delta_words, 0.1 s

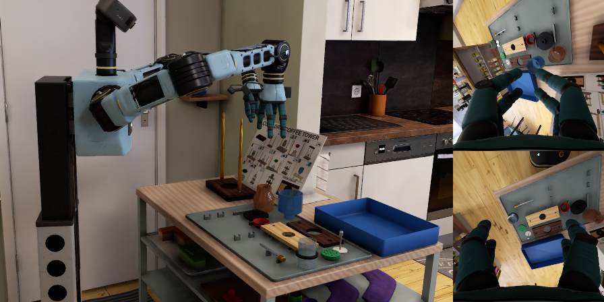R 136 296 1527, 0 100 0, -17 0 98, 112, tips 19 -66 131, 19 66 131, -19 66 131, -19 -66 131. L 120 333 1962, 18 84 -52, -16 54 83, 19, tips 19 18 131, 19 -17 131, -19 -18 131, -19 18 131. Base. Camera 1509, 1 23 97, 100 -3 0

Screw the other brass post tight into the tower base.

R right 0 L left 17 up 12 away 61 tipaway 15 ccw 17 tipleft 13 close 1i500499500m500500500r500499500
